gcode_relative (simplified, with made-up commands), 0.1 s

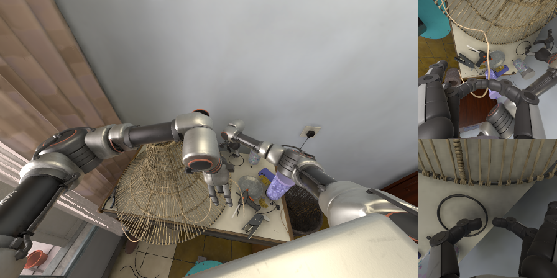R 663 -309 14, 0 0 -100, 96 29 0, 16, tips 0 -18 129, 23 102 130, 0 16 131, -23 102 130. L 357 -133 289, 12 -35 -93, 91 -33 24, 0, tips 0 9 129, 23 -77 145, 0 -3 131, -23 -78 145. Base. Head -14 45. Camera 129 -20 740, 69 -17 -71, -24 -97 0

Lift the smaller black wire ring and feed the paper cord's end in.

T1 G91 G1 X0.4 Y-0.5 Z-3.0
T2 G91 G1 X0.0 Y0.0 Z0.0 A0.0 B0.0 C0.0 S0.6
